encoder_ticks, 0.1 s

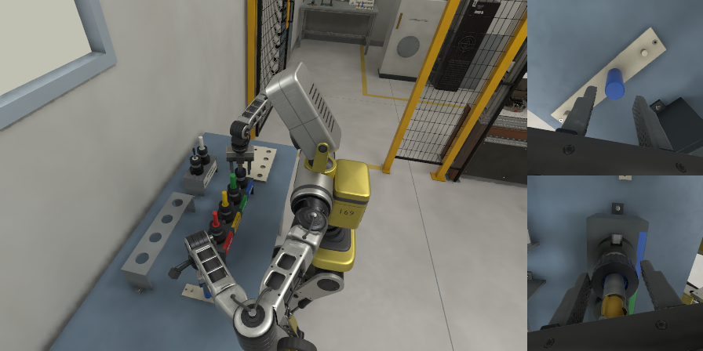R joints 117 45 -112 124 -76 78 -33, 353 -156 175, 0 0 -100, -96 -28 0, 59. L joints 97 78 -107 124 -94 81 -99, 342 314 96, 0 0 -100, 57 -82 0, 44. Torso joints 392. Base. Camera 84 749 980, 14 -74 -66, -98 -21 3
3375,2563,773,3454,1185,2935,1674,59,3154,2932,835,3463,978,2971,927,44,392,0,0,2048

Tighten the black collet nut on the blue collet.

3352,2571,803,3453,1177,2955,1364,59,3154,2931,836,3463,979,2972,927,44,392,0,0,2048
